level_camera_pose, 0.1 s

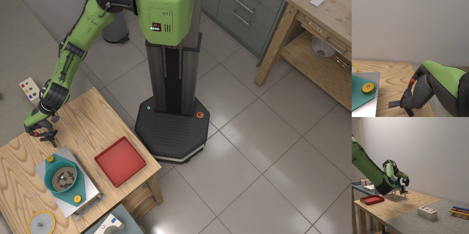R -524 1012 415, -5 97 -25, -99 -8 -11, 27, tips 14 17 124, 14 73 125, 6 45 62, -10 43 56. Base. Camera 1166, 0 90 43, 100 1 0
R369753354495597475401492489027t500500500i500500500m500500500r500500500 B500500500

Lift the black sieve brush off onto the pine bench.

R369765354498597474403492478012t501521496i504480495
